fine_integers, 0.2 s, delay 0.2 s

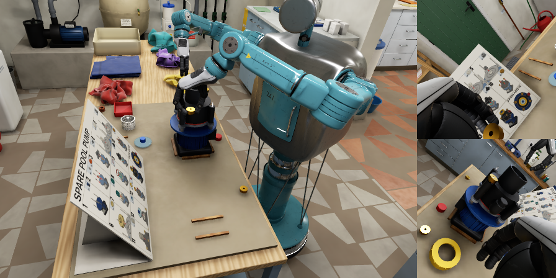R 347 -389 214, 0 0 -100, 51 86 0, 31, tips 15 23 125, 24 70 126, 6 70 125. L 562 24 299, 0 0 -100, -86 51 -1, 19, tips 15 -29 124, 24 -62 126, 7 -63 125. Base. Camera 954 649 735, -48 -65 -59, -83 55 7
34673,-38861,21376,8247,30291,-7,3127,1516,2344,12481,2386,6988,12563,640,6955,12541,56210,2371,29919,-15610,27249,-90,1887,1471,-2858,12447,2381,-6196,12577,657,-6295,12522,0,0,0

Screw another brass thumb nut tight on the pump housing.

34667,-38861,21382,8245,30289,-6,3141,1547,2375,12454,2315,6926,12506,638,6971,12547,56202,2339,29897,-15587,27262,-80,342,1627,-4068,12143,2251,-5511,12382,637,-5770,12308,-1267,-3638,12
